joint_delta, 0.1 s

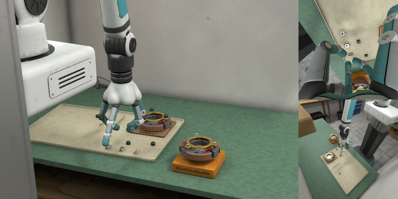R joints -9 53 113 0 14 71, 495 71 70, 0 0 -100, 47 -88 0, 23, tips 0 -20 133, 113 -36 129, 11 16 133, -11 16 133, -112 -37 129. Torso joints 858. Base. Camera -559 -677 667, 79 49 -37, 52 -85 -2

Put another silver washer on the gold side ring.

R492508498512494496500t500501500i499500500m499500500r500499500 B500500500
